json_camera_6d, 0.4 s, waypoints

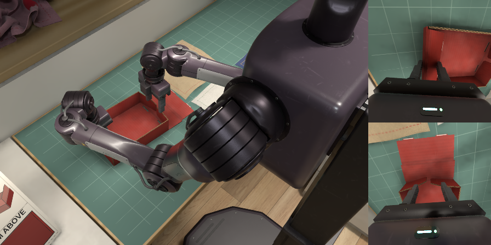R -99 -67 1203, -3 61 79, 65 61 -45, 59. L -263 55 1126, 10 51 85, 75 -60 27, 36. Base. Camera 979, 3 -61 -79
{"right": {"position": [-0.099, -0.067, 1.203], "rotation": [0.757, -0.500, 0.421, 0.653, 0.610, -0.448], "gripper": 0.059}, "left": {"position": [-0.263, 0.055, 1.126], "rotation": [-0.652, -0.613, 0.447, 0.751, -0.602, 0.271], "gripper": 0.036}, "base": [0.000, 0.000, 0.000]}

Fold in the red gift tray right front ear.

{"right": {"position": [-0.098, -0.062, 1.206], "rotation": [0.755, -0.502, 0.421, 0.655, 0.606, -0.451], "gripper": 0.061}, "left": {"position": [-0.265, 0.058, 1.128], "rotation": [-0.657, -0.607, 0.446, 0.750, -0.584, 0.311], "gripper": 0.023}, "base": [0.000, 0.000, 0.000]}
